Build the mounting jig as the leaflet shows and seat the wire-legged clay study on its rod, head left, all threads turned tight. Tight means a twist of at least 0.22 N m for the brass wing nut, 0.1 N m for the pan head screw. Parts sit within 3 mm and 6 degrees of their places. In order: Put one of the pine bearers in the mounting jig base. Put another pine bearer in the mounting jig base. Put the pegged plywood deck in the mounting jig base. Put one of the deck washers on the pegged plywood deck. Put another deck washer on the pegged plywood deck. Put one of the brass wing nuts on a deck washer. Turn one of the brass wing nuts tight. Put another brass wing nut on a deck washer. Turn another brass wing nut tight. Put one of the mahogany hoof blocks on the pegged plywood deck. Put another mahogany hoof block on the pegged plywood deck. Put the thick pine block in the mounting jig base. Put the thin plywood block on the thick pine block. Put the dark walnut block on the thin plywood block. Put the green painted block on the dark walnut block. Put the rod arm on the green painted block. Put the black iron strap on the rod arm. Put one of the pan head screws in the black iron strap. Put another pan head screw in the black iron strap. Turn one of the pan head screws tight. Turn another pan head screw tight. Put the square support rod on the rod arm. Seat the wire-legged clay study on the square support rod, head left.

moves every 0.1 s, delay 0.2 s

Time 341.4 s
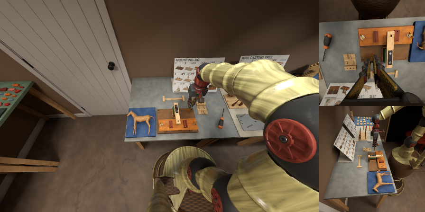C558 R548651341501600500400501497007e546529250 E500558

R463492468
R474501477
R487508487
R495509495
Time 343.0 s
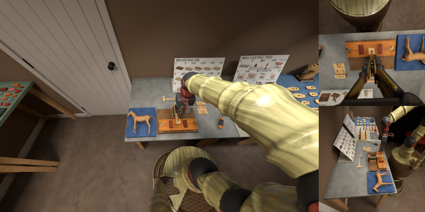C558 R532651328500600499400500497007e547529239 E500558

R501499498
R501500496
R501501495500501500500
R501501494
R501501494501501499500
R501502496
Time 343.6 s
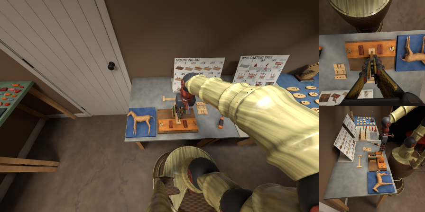C558 R532652326500600499400500498007e548529238 E500558

R501503497
R501504498
R501504499
R501504499
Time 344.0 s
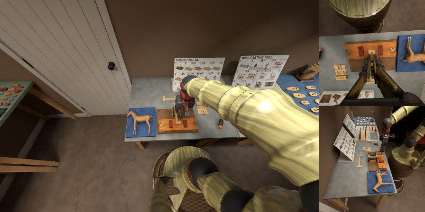C558 R532653325501600500400501498007e548530238 E500558

R501504499
R501504499
R501503499
hold
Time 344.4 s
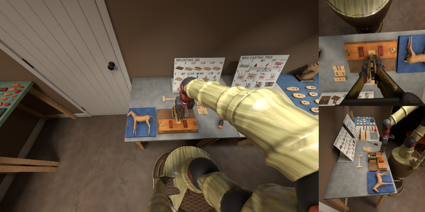C558 R532656325501600500400501498007e548530239 E500558

hold
R501499499500500500513
hold
hold
hold
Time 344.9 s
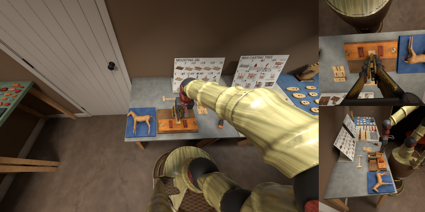C558 R532656325501600499400501498007e547530239 E500558

hold
R501499499
hold
hold
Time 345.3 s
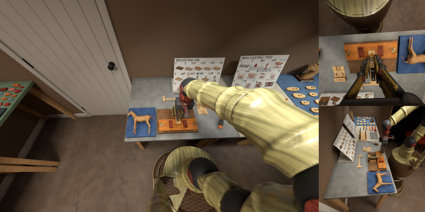C558 R532656325501600499400501498020e547530239 E500558

R501494499
R501487499
R496479500500503501500
R488474501501509501500
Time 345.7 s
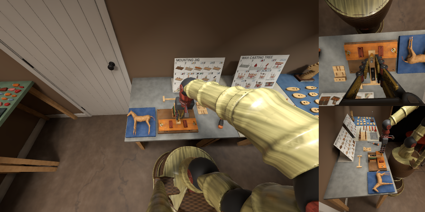C558 R532653325501600499400501499020e548530238 E500558

R475479503501518501500
R462494505501526501500
R453508508501532501540
R450515508501533502540
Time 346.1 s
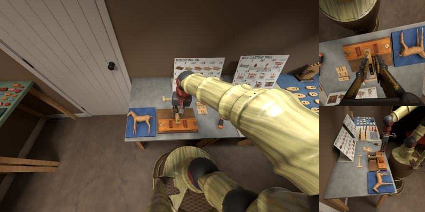C558 R520648328501600501404501527020e549529238 E500558

R451516508501533502540
R452516506502533502540
R452516506502534503540
R452517506502534503538
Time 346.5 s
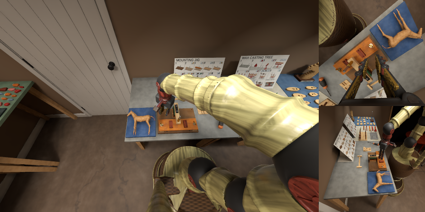C558 R502654331502600503423500564032e544529250 E500558

R452518507502533503500
R452519508502532502500
R456520507502531502500
R460523505502528502500
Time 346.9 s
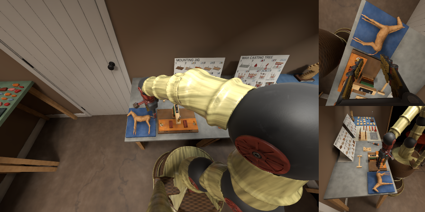C558 R482661334503600505461496592067e534532263 E500558

R470522503502521502500
R483519502501512502500
R494512501501506502500
R500506499
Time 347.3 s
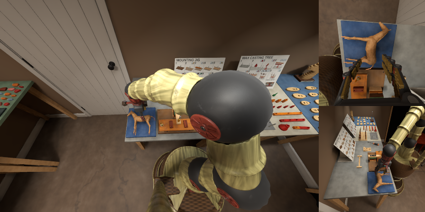C558 R469671336504600506491494599070e524536271 E500558

R500501499
R500499499500500501500
hold
hold
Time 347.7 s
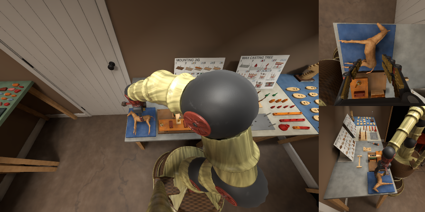C558 R468672336503600507493494600070e523537272 E500558

E499500
E489497
E470491
E444482
E416474
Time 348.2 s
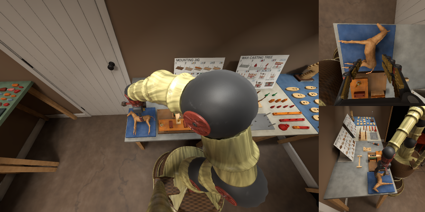C558 R465673335502600507489494599070e521537272 E498558

E390466
E366459
E347453
E332448
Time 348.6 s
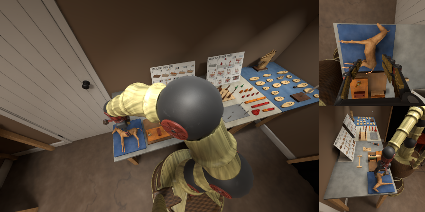C552 R433675317500600507457494590070e507539276 E479552

E323445
E319444
E320445
E327447
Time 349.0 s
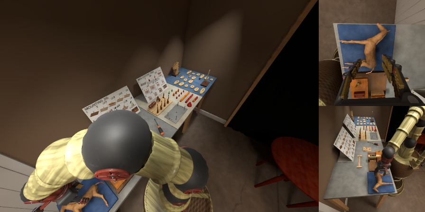C538 R391680241495600505406494533070e471544265 E433538

E339450
E357456
E379462
E404470
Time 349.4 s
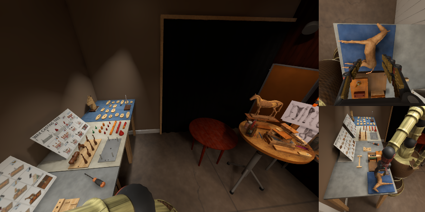C526 R403685174493600501404494471070e454549241 E397527

E432479
E460488
hold
hold
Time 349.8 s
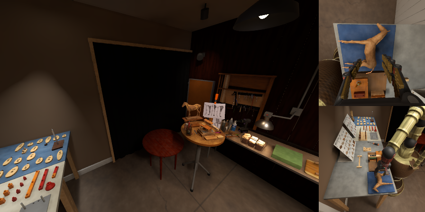C519 R432688140493600498424494435070e452552222 E373519

hold
hold
hold
hold
E500503
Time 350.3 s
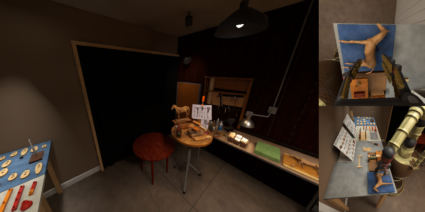C519 R434688138493600498426494433070e452552220 E372519

E495521
E488551
E479585
E473611
E470621
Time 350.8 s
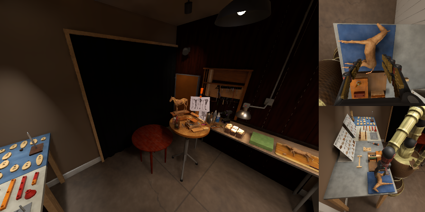C531 R439683136493600498430494429070e452547219 E369531

E473613
E479586
hold
hold
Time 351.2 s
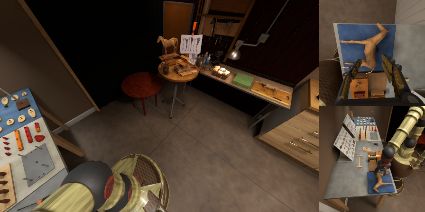C555 R448674135494600497437494423070e453538219 E363555

hold
hold
hold
hold
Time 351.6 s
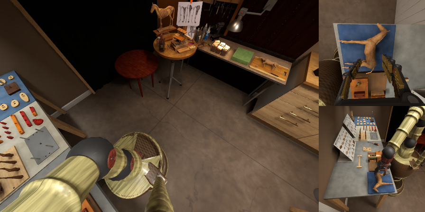C559 R450672135494600497439494421070e453537219 E362560

hold
E503500
E515499
E536497
E562495
E588492
E613489
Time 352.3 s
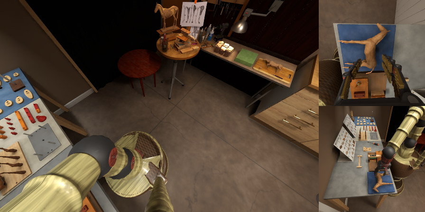C559 R439672141493600498430494429070e452537224 E369559

E636487
E655485
E669483
E679482
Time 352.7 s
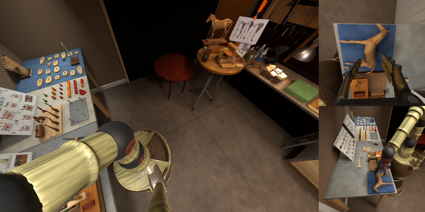C556 R402673181493600501404494473070e454538247 E398557

E683482
E684482
E678483
E669484
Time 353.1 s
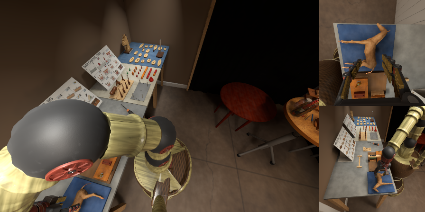C552 R394675260496600506412494546070e477539272 E442552

E654485
E636487
E613489
E587491
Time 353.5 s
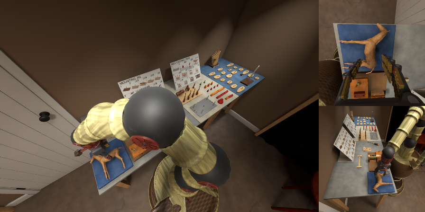C549 R430676314500600507454494589070e505540276 E477549

E559494
hold
hold
hold
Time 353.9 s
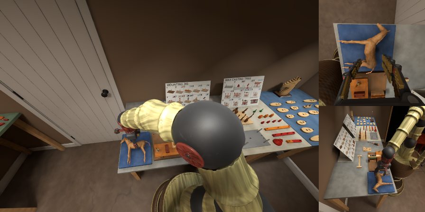C547 R466677332502600507490494599070e522541269 E498547

hold
hold
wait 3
B499500500
R501499500 B498500499
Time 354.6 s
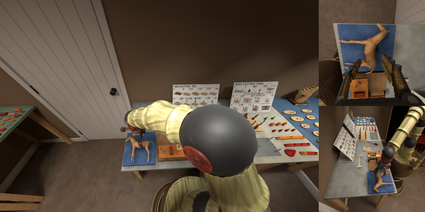C547 R468677333503600507492494599070e522541269 E499547

R500498501 B497500498
R500498502500499500500 B496501498
R500498503 B495501498
R499499504 B494501497
